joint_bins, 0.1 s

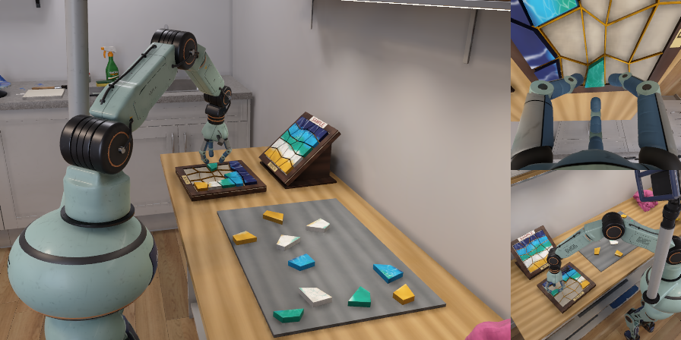R joints -53 54 71 7 44 -104, 356 554 67, -4 20 -98, -88 46 13, 43, tips 0 -30 147, 26 15 146, -25 14 147. Torso joints 312. Base. Camera 49 -1074 654, 26 90 -36, 96 -27 1

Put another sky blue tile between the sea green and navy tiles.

132 121 140 128 123 130 96 128 128 128 128 128 128 128 128 128 128 128 128 128
